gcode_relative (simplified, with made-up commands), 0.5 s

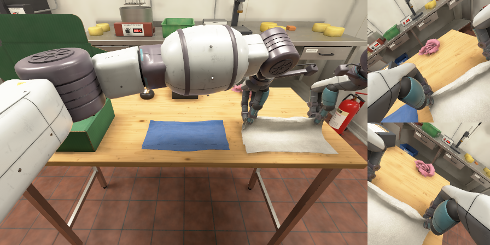R 765 -454 54, -15 1 -99, 99 -1 -15, 0, tips 21 44 153, 31 61 154, 7 58 152. L 767 -228 54, -15 0 -99, -99 1 15, 0, tips 21 -47 154, 30 -63 155, 8 -61 155. Base. Head 0 37. Camera 262 0 413, 80 0 -60, 0 -100 0

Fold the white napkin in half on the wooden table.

T1 G91 G1 X22.5 Y0.0 Z-20.4
T2 G91 G1 X23.3 Y-0.3 Z-19.8
